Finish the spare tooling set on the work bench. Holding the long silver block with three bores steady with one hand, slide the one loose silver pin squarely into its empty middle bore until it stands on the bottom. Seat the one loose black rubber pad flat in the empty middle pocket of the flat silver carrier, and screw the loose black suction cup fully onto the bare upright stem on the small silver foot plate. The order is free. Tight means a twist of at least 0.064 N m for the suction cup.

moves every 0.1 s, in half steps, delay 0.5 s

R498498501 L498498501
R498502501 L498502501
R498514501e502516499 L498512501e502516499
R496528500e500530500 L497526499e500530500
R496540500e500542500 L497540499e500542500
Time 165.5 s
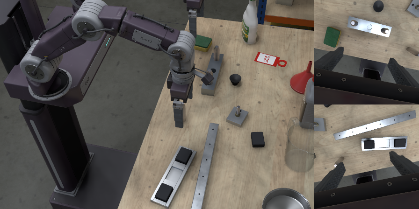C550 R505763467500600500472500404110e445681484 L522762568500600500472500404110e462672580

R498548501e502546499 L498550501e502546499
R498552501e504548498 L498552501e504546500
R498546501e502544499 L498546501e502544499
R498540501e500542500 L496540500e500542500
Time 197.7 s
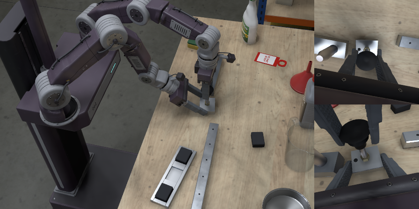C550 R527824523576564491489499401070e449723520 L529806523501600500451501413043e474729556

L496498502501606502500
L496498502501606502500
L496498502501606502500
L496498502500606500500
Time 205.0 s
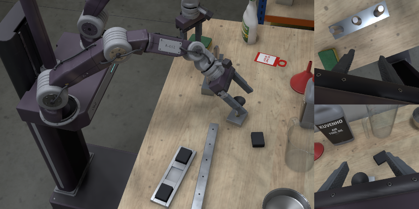C550 R564795494567571479472499404078e458730502 L516789571500600500421500438059e456702582

R500542496
R498520501
hold
hold
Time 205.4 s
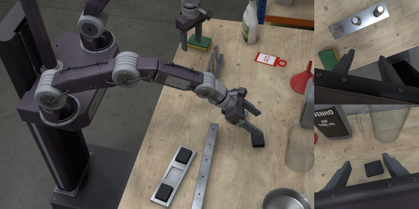C550 R572808481570571497495500400078e463745490 L516789571500600500421500438059e456702582

R496520500
R496538502
R496542502
R498534501
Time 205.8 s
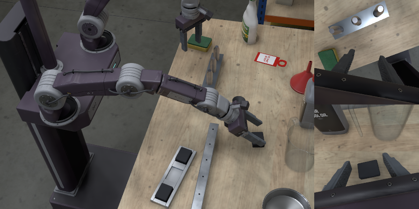C550 R573815480571571499498500400078e464749489 L516789571500600500421500438059e456702582

R497520499
hold
hold
R496496500500500500470
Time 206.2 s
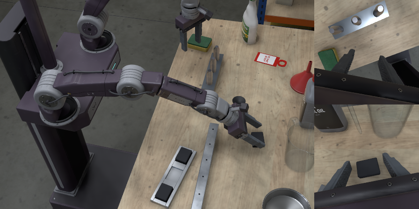C550 R573821480571571499498500400078e465752489 L516789571500600500421500438059e456702582

hold
R498498501
hold
R497496499
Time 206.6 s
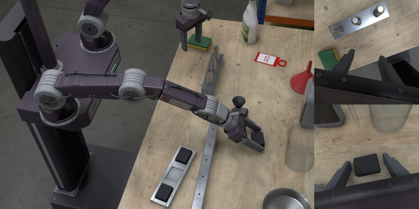C550 R573825480571571499498500400078e465755489 L516789571500600500421500438059e456702582

R496476500
R496450500
R496426502
R496414500
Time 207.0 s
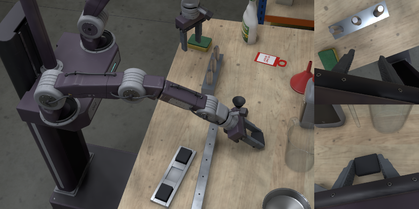C550 R573824480571571499498500400053e465755489 L516789571500600500421500438059e456702582

R492410502
R486412508500502500500
R471420518500504500500
R452428528500506500500
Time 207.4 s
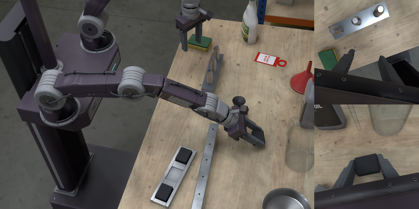C550 R573818480571571499498500400053e464748489 L516789571500600500421500438059e456702582

R430442540499510503500
R416456547499512503500
R410470553501512502500
R407482555501512502500
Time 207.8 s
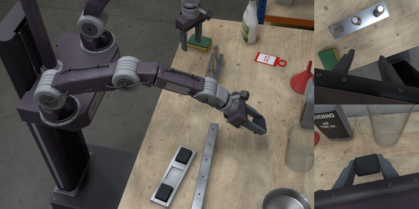C550 R571800481571571498497500400053e460735491 L516789571500600500421500438059e456702582

R407496555499514503500
R408508556499514503500
R408522556501514502500
R408532554501512502500
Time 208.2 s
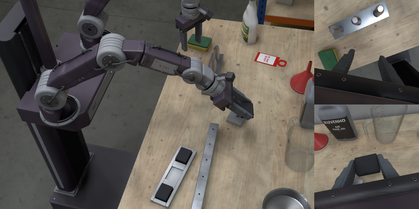C550 R557788489571570493490500401053e447715498 L516789571500600500421500438059e456702582

R420544545500510500500
R434556538500510500500
R453564527
R470566516500504500500
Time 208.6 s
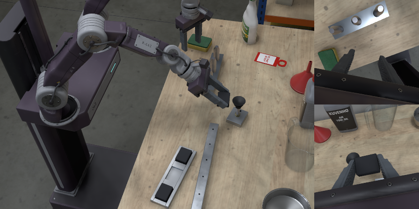C550 R538788500569571486480500402053e435705505 L516789571500600500421500438059e456702582

R485566506
R493568504
R496568500
R496566500
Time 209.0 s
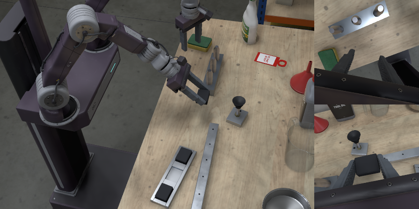C550 R523797509568570480473499404053e433705511 L516789571500600500421500438059e456702582

R496558500
R497548499
R497526499
R497508499
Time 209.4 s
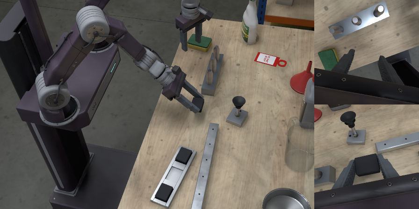C550 R520812511568570479472499404053e441712514 L516789571500600500421500438059e456702582

hold
hold
R497500499500500500519
hold
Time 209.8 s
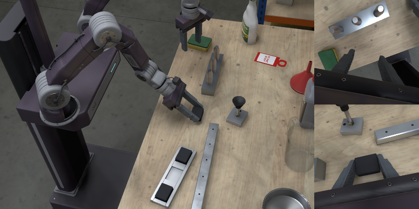C550 R520824511568571479472499404053e447719516 L516789571500600500421500438059e456702582

hold
hold
R497486499501500502500
R497466499501500506500
R496462497504500512500
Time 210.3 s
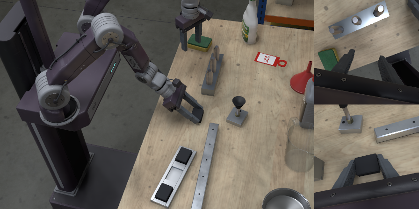C550 R520824511568570480472500404060e447719516 L516789571500600500421500438059e456702582

R496476497505500518500
R496490497507500521500
R497494499507500521500
R496492500507500521500
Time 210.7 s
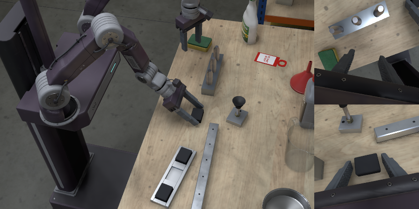C550 R520824511568571480472500404072e447718516 L516789571500600500421500438059e456702582

R496492500505500522506
R496494500507500526500
R494498501508500528500
R493500504510498527500
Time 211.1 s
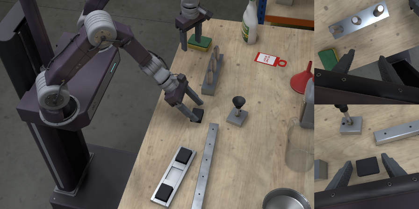C550 R520818511557580483472500404072e443713512 L516789571500600500421500438059e456702582

R493500504511498528500
R492498502512500539500
R491494505517500548500
R493494504516500542500
